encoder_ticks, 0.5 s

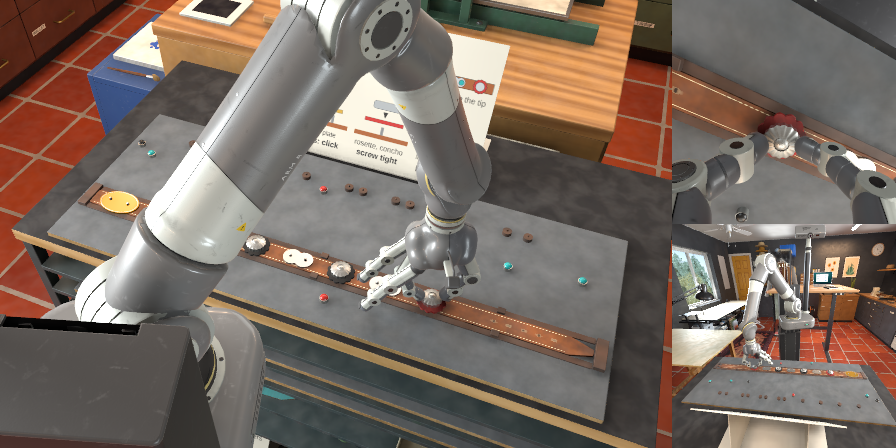R joints 54 36 6 118 -15 31 -145, 373 -348 46, 0 0 -100, -9 100 0, 23, tips 0 -26 175, 30 115 165, 0 20 177, -30 115 165. Torso joints 829. Base. Camera -344 -231 958, 69 5 -73, 7 -100 1
2658,2455,2119,3389,1874,2401,397,23,0,-26,175,30,115,165,0,20,177,-30,115,165,829,0,0,2048

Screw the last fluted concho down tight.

2496,2461,1933,3381,2104,2415,914,8,0,-23,174,30,101,173,0,15,175,-30,100,174,828,0,0,2048
